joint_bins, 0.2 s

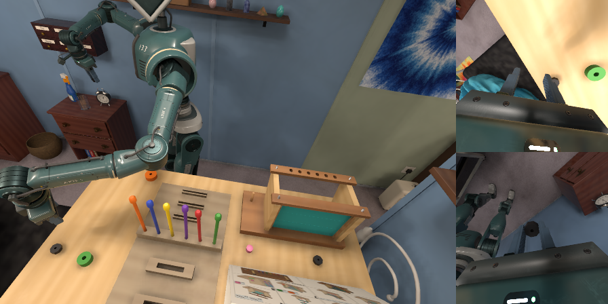R joints 111 58 -115 117 -79 90 24, 366 -271 179, -17 -11 -98, 52 -85 1, 27. L joints 49 62 -41 71 82 -91 15, 490 465 97, 5 -22 -97, -24 94 -23, 48. Torso joints 505. Base. Camera 186 960 719, -35 -64 -69, -91 40 9

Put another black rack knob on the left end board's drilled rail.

128 128 128 128 128 128 128 0 149 117 112 97 102 122 112 112 128 128 128 128
